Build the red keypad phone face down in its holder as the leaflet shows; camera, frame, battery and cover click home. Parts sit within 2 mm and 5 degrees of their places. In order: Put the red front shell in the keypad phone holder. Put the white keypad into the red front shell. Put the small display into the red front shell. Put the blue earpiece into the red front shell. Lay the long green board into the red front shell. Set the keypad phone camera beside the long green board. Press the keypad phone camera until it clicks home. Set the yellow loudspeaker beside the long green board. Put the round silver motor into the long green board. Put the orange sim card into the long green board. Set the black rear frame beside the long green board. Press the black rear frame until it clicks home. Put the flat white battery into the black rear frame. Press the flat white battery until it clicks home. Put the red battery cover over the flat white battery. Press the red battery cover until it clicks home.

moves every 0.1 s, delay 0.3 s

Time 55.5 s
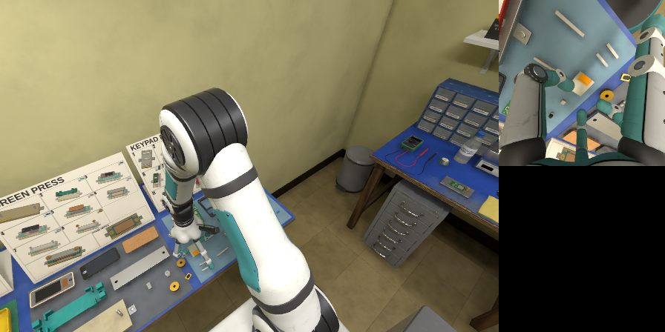C543 R454700364501600499411500454046t500469634i609464632m519525634r482525633l391465633e489551325

R501504500500498500500r499501501
R501504500i504498496
Ri504498497l493498494
R501500499
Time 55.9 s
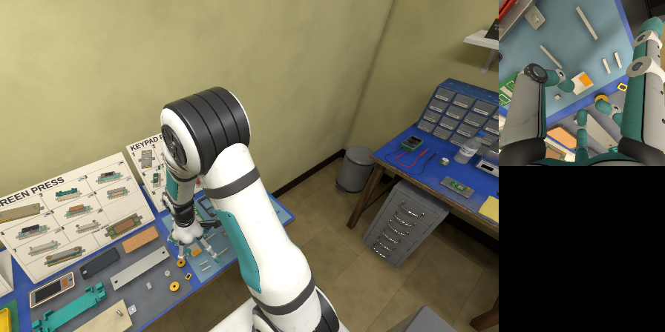C543 R454700364500600500422500437046t500469632i608465634m518525632r482525632l392465633e489550324

Ri504499496
Rl497499497
hold
hold
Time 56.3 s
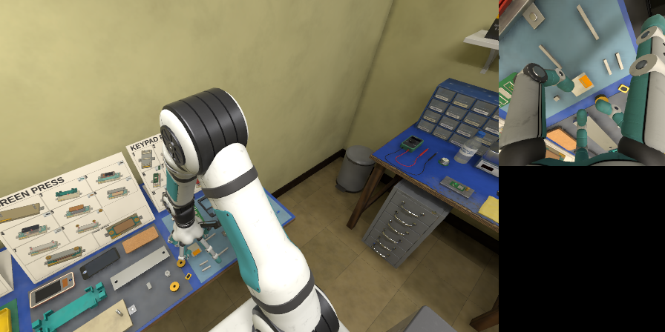C543 R454701364500600500423500437047t500468632i610464632m518525632r482525633l389464631e488551325

R501509500
R501518499500501500500
R501520499
R500516500
